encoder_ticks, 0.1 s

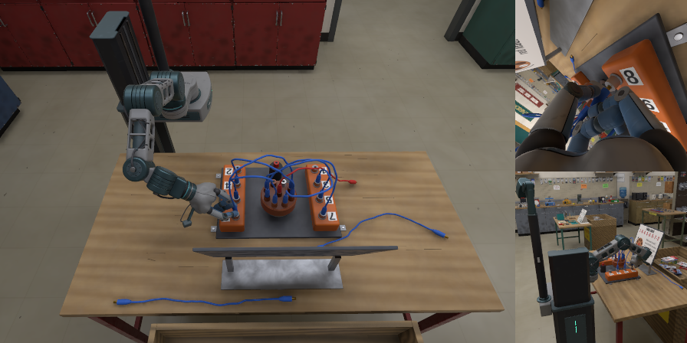R joints 93 -2 57 74 -63 29 -147, 318 -617 120, 78 0 -63, -10 99 -12, 11, tips 0 -15 159, -15 0 129, 0 15 157, 23 0 97. Torso joints 571. Base. Camera 399 -1142 990, 0 62 -78, 100 0 0
3102,2023,2692,2886,1337,2377,380,11,0,-15,159,-15,0,129,0,15,157,23,0,97,571,0,0,2048

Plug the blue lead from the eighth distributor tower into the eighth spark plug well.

3101,2023,2699,2885,1341,2375,375,0,0,2,151,-17,0,127,0,-4,146,23,0,99,571,0,0,2048
